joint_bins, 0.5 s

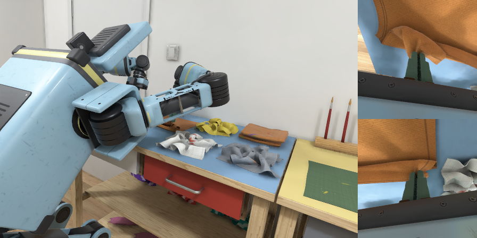R joints -23 140 79 94 126 -105 57, 502 -215 832, -34 0 -94, -2 -100 0, 3. L joints 151 13 -91 67 123 -111 59, 552 68 868, -34 0 -94, -1 -100 0, 3. Torso joints 158. Base. Camera -298 -696 1058, 85 47 -23, 50 -86 9

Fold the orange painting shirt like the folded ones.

137 121 130 144 137 127 139 14 144 142 135 166 150 130 158 13 127 128 128 128
